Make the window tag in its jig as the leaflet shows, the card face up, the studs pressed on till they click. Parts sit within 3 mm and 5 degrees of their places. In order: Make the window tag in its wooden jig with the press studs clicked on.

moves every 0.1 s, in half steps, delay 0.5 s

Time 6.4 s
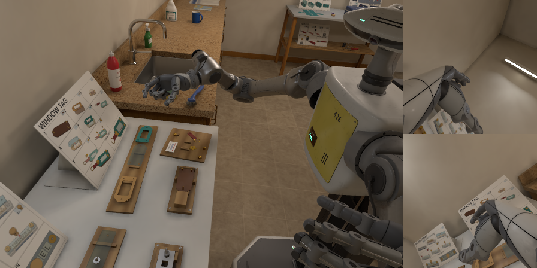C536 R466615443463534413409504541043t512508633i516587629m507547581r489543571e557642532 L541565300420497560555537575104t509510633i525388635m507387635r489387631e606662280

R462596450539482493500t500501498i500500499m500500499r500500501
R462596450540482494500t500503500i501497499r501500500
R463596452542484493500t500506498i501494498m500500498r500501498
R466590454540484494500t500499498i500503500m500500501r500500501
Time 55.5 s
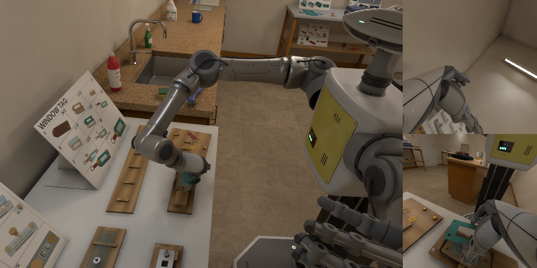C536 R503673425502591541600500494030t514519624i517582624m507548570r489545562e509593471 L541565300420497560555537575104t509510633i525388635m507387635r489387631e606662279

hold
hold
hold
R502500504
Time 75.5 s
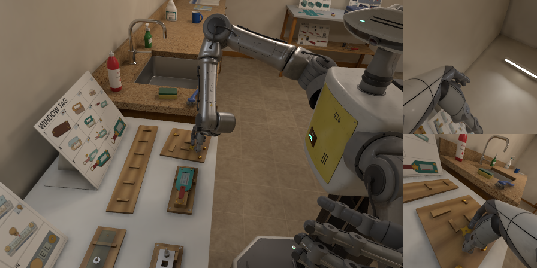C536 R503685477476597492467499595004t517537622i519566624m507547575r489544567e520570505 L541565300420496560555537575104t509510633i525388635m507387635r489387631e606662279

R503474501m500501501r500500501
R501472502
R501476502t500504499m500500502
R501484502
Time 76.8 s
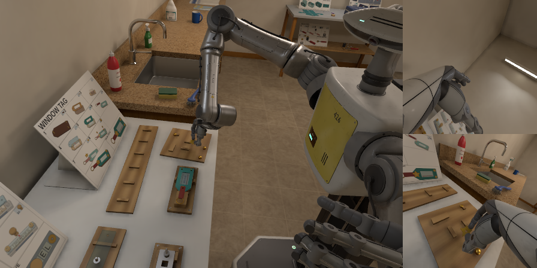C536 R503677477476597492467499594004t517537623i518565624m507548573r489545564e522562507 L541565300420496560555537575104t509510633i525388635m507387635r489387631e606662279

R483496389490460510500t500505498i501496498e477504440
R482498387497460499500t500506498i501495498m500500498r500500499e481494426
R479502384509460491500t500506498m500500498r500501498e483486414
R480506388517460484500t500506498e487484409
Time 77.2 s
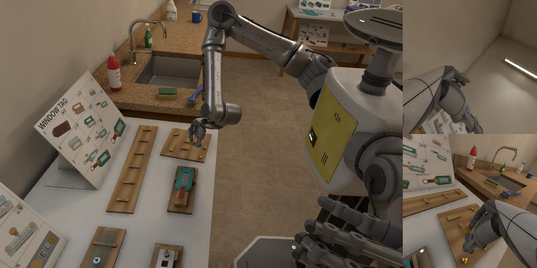C536 R500671459469593480446500584004t517537623i518565624m507548573r489545564e520560499 L541565300420496560555537575104t509510633i525388635m507387635r489387631e606662279

R481510397520462482500t500506498m500500499
R487514412517466486500
R492518439511474492500
R497516465504482495500
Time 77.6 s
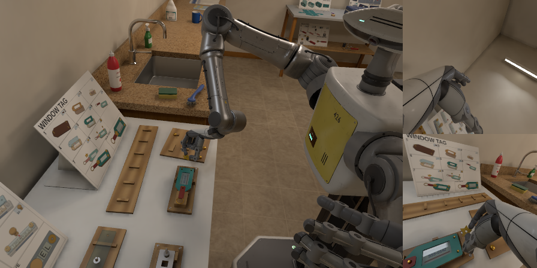C536 R496671438473592470427501568004t517537623i519566624m507548572r489545564e515559484 L541565300420497560555537575104t509510633i525388635m507387635r489387631e606662279

R500510487
R502504499498496501500
hold
hold
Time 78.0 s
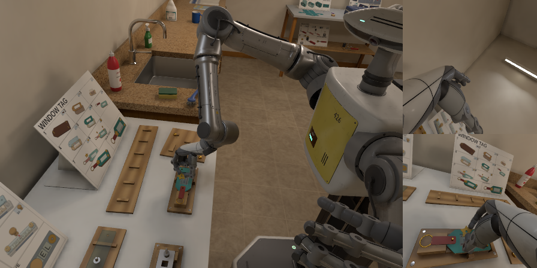C536 R493674418490597479412501548004t517537622i519566624m507548570r489546562e513558468 L541566300420497560555536575104t509510633i525388635m507387635r489387631e606662279

R509498500495504503500
R514496497493508504500
R514498497494506506500
R511502499
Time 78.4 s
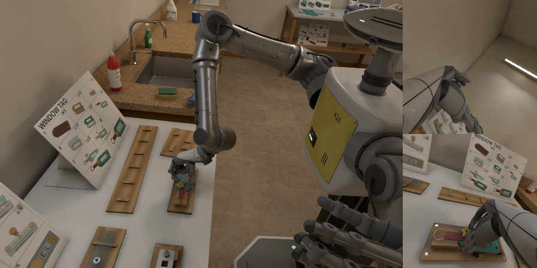C536 R493676415492597479409502542004t517537622i519566624m507548570r489546562e513559467 L541565300420497560555537575104t509510633i525388635m507387635r489387631e606662279

R506506499
R503506501
R501506502
R502504504
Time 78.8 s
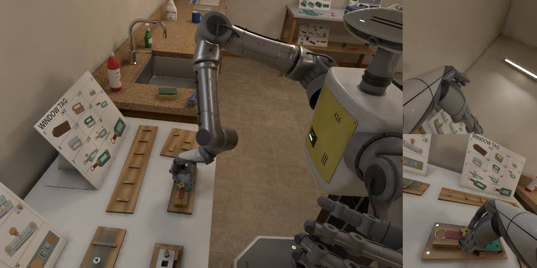C536 R494675414490597476411502545004t517537622i519566624m507548570r489546562e513561467 L541565300420496560555537575104t509510633i525388635m507387635r489387631e606662279

R502504504
R502504504
R503504501
R503502501
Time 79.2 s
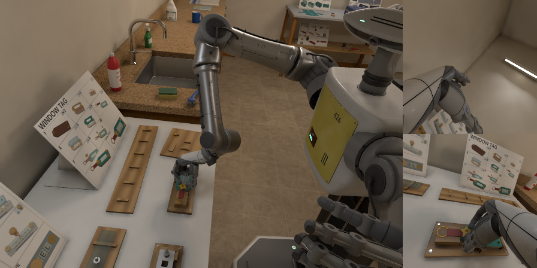C536 R495677414489596476411501545004t517537622i519566624m507548570r489546562e512562466 L541565300420496560555537575104t509510633i525388635m507387635r489387631e606662279

hold
hold
Rt500503499i500497499
Rt500499500i500499500
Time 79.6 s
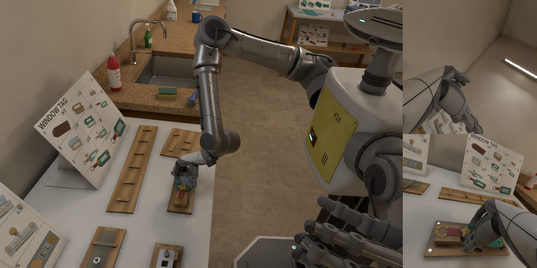C536 R495678414489596476411501545004t517537622i519566624m507548570r489546562e512563466 L541565300420496560555537575104t509510633i525388635m507387635r489387631e606662279

Ri500501500
Rt500499500
Rt500498500i500502500m500500501
Rt499496500i499503500m500499505r500499504
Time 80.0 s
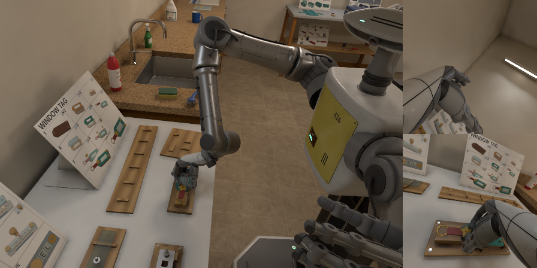C536 R495678414489596476411501545004t517537623i519566624m507548570r489546562e512563466 L541565300420496560555537575104t509510633i525388635m507387635r489387631e606662279

Rm500500506r500499506
Rt500498500i500501500m499500506r500499506
Rm499500505r500499505
R501494502m500500502r500499503
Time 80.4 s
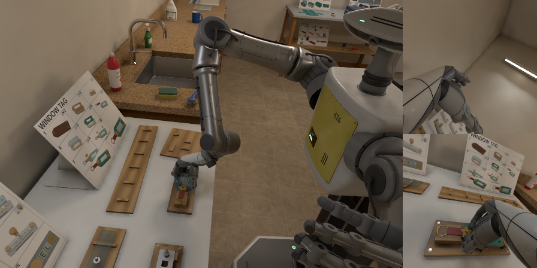C536 R495678414489596476411501545006t517536623i518567624m507548571r489546562e512563466 L541565300420496560555537575104t509510633i525388635m507387635r489387631e606662279

R503484510t500503500i500497500m500500503r500499502
R507470521t500504499i500497499m500500501
R515462549496494502500t500502500i500499500m500500501e515460549
R521462582488484504500t500502499i500498499e523458597
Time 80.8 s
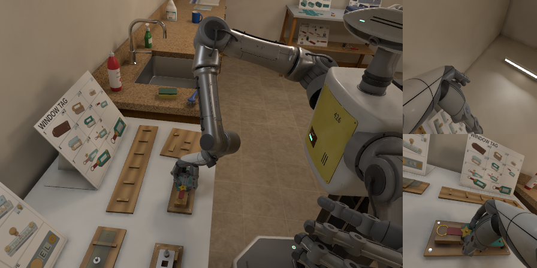C536 R495678414489596476411501545009t517532623i518569624m506547578r489544570e512563466 L541565300420496560555537575104t509510633i525388635m507387635r489387631e606662279

R526470604477476508500t500500501i500499500
R529480609465474512500t500501500e551514704
R531490608467472511500t500499500e580546729
R531496608480470506500e613552723
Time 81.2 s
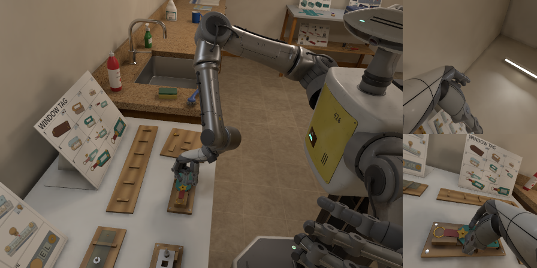C536 R497672420488596474410501543006t517535622i518567623m507547580r489543571e514558471 L541566300420496560555536575104t509510633i525388635m507387635r489387631e606662279

R528498603504470503500e615526672
R523498590527472499500e583492591
R518502572539474497500t500501500e546474534
R515508558544476497500e523482513
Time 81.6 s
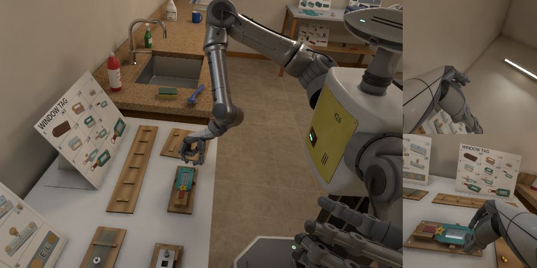C536 R502669438489589455404501527005t517536622i518566623m507547580r489543571e525559509 L541565300420496561555537575104t509510633i525388635m507387635r489387631e606662279

R513514545536480499500e512498509
R511520533522486499500e507508512
R509518520509492500500e505514509
hold
